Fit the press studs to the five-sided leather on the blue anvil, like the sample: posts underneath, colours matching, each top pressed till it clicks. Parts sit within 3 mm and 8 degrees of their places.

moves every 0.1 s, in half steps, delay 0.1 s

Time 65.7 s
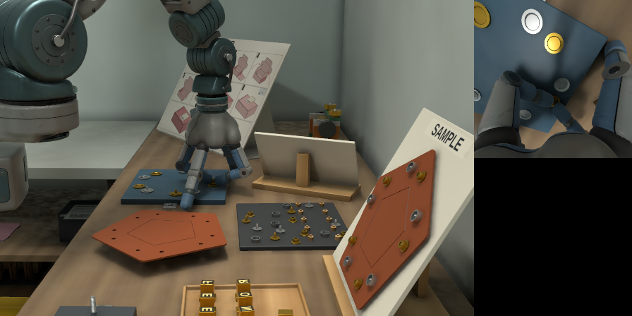C516 R488591524500600500593500462006t500488628i616500645m500513628r381500643e459467492

Rt500496500i501500499m500504500
hold
Ri499500500m500502500
R500498500i499500500
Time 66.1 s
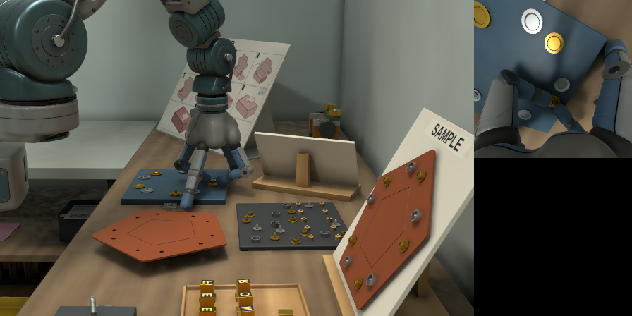C516 R487591524500600500593500462013t500484628i616500644m500516628r381500643e459467492

R500486500
R500472496i501500500
R499458482i503500498r497500498
R499448462i504500498r496500497
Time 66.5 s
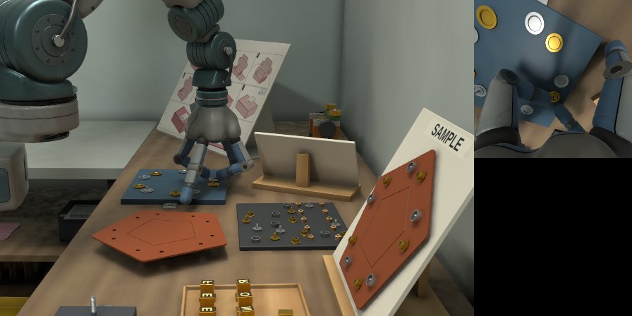C516 R487585522500600500593500462013t500484628i617500644m500516628r381500642e457463489

R497456430i505500496r496500496
R496472403i505500496
R500488390i504500496r498500498
R508496388498500501500
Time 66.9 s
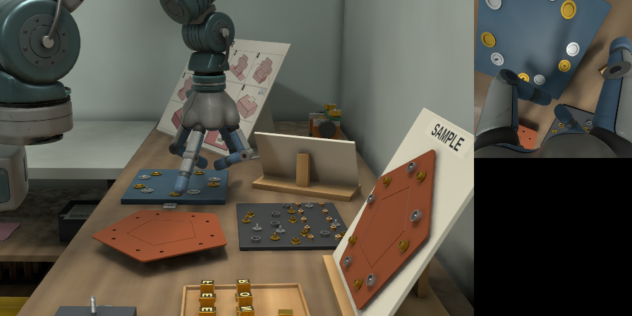C516 R487579504500600501593500462013t500484628i622500640m500516628r377500639e452457474

R524500392498502501500i502500498
R540500397500508500500
R560500407500512500500i501500500
R573500418500514500500
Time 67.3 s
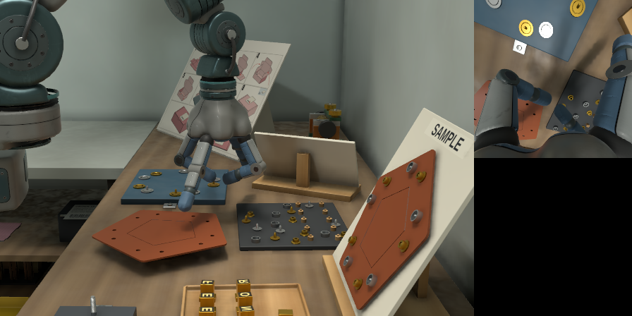C516 R495578482500600501591500458013t500484628i624500638m500516628r376500638e454457461

R583504428502516499500
R586510433501518497500
R573520447501518497500e543534474
R555528462501516497500
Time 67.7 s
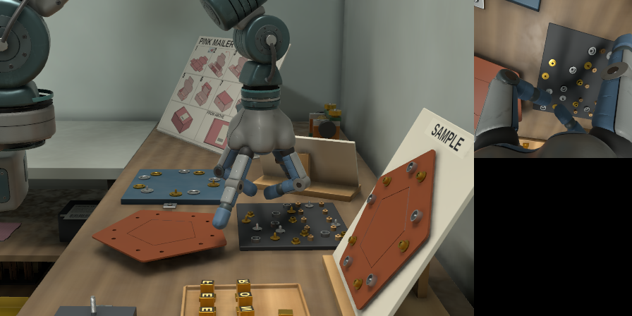C516 R512581468501600502585500447013t500484628i624500638m500516628r376500638e464463454

R529528479501512497500
R511524491501510497500
R503514501
hold
